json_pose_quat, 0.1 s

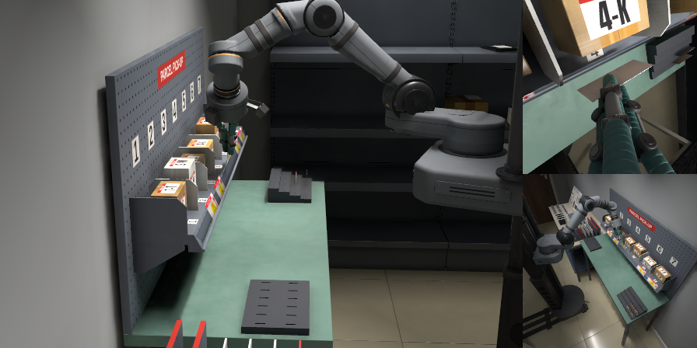R 655 69 258, 24 -48 -85, 71 -51 49, 4. Camera -175 1602 706, 42 -86 -29, -90 -43 -1
{"arm": {"position": [0.655, 0.069, 0.258], "rotation": [0.278, 0.868, 0.412, 0.008], "gripper": 0.004}}

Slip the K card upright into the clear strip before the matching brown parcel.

{"arm": {"position": [0.660, 0.071, 0.253], "gripper": 0.000}}
